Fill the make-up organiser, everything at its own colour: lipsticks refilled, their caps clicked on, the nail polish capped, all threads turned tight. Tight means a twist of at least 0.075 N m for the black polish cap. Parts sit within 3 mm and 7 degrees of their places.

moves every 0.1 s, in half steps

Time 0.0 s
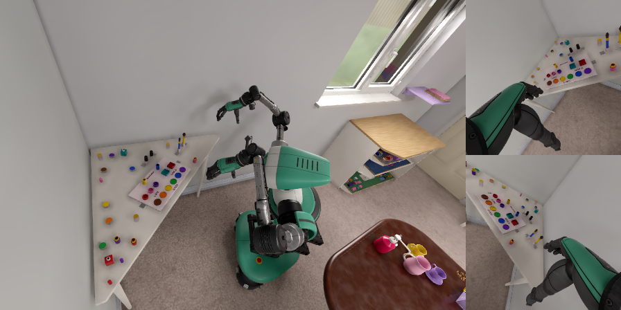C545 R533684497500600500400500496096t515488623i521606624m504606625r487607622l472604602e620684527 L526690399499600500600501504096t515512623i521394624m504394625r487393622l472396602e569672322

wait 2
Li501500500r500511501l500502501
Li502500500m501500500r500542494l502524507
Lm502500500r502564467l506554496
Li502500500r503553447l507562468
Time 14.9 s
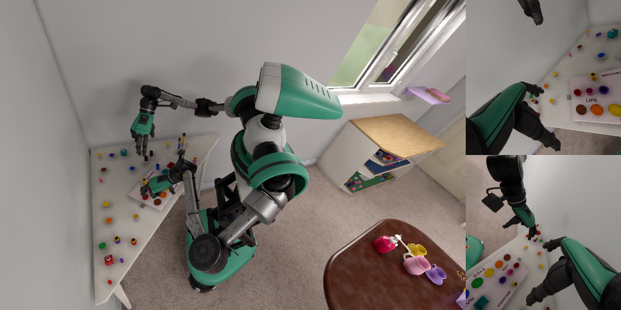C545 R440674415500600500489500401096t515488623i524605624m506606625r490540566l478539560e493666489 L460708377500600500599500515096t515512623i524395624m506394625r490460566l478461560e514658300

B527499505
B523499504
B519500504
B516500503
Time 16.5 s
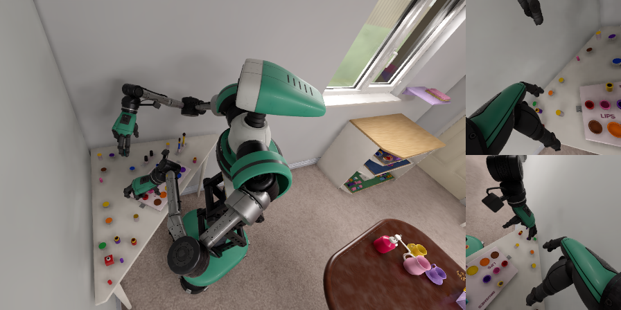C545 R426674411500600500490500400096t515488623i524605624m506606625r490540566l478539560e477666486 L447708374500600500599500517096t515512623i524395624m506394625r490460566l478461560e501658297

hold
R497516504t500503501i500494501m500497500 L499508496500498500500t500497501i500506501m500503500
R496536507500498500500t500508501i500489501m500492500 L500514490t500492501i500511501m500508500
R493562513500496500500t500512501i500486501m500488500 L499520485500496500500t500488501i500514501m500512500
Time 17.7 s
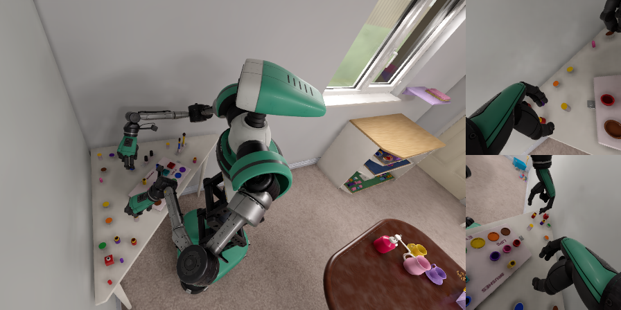C545 R420717421500600499499499400045t515517625i524576626m506578625r490540566l478539560e488676488 L446725362500600500596500528040t515481625i524426626m506426625r490460566l478461560e509662293

R482596535502490500500t500502499i500497499r500500499 L497534458500488502500t500497500
R476588544500488502500t501512498i500493499m500494499r500500497l501500498 L495530456500488502500t500497499i500502499m500503499
R472580553500486502500t500502500i500499500m500499500r500500499l501500500 L493530454500488502500t500489498i499506499m500506499r500499498l501500498
R466562562500484502500t500498500i500502500r500500501 L495526454500486500500t500499500i500499500m501500500r500499500l501500500
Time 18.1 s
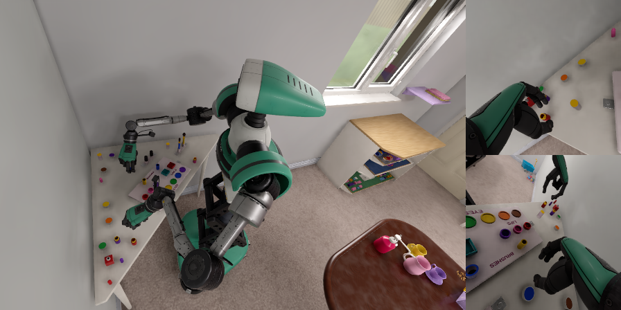C545 R415737430500600499508499400032t516524623i524570625m506572625r490540565l479539559e486677484 L445732352498600500593502536031t515476624i524430625m506429625r490460566l479461560e513662291

R466548562500484500500t499495501l500500501 L495524454500486500500i500498501
R477538542502490500500r500500501 L495522454500488502500r500500501l500500501
R490532518 L497522456498488502500i500499500m500499500
R497520505 L499520467500490502500
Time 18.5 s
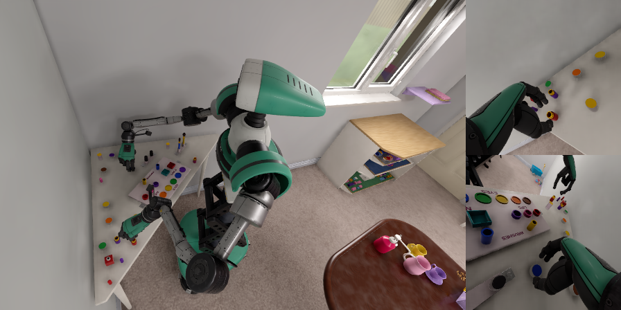C545 R410746439500600499516499401040t515519624i524574625m506574625r490540566l479539560e481675478 L444737343498600499589502545034t515477624i524428626m507428625r490459566l479461560e516662289

L500520480500494500500
L500520490
L499520496500498500500
L498514498
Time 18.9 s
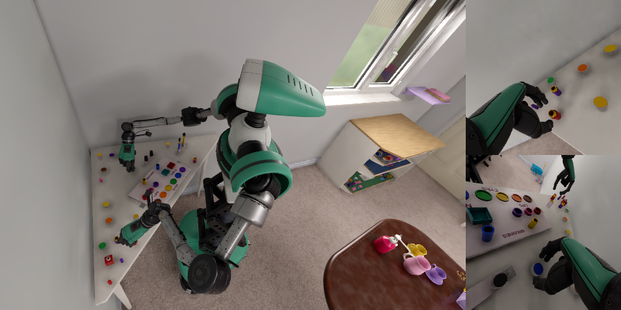C545 R410747439500600500515500401040t515519624i524574625m506574625r490540566l479539560e480675477 L444741340498600499588502548034t515478624i524429625m507428625r490459566l479461560e517663289

L500508498
L500502498
hold
hold
